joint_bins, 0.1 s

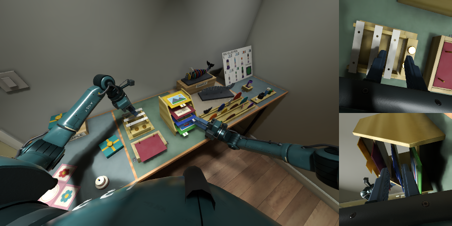R joints 61 31 -110 64 52 45 109, 566 -56 80, 49 87 -1, 0 0 -100, 22. L joints 34 39 -21 92 -121 92 -28, 527 279 135, 24 -29 -93, -76 -65 1, 33. Torso joints 370. Base. Head 10 45. Camera 109 14 579, 70 12 -71, 17 -98 0

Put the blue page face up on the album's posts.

128 128 128 128 128 128 128 1 128 128 128 128 128 128 128 77 128 128 128 128 128 128
